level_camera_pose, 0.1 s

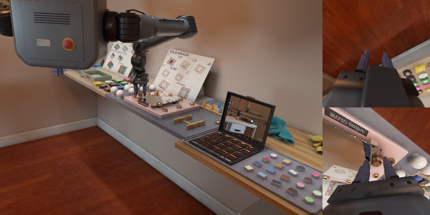R -98 481 1587, 5 96 26, -98 0 18, 39. L -592 402 1654, 0 100 0, 15 0 99, 38. Base. Camera 543, 2 33 94, 100 -5 0
R475620647505596526402500518039 L352600663500600500515500599038 B500500500

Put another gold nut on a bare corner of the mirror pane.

R475620647505596527402500518044
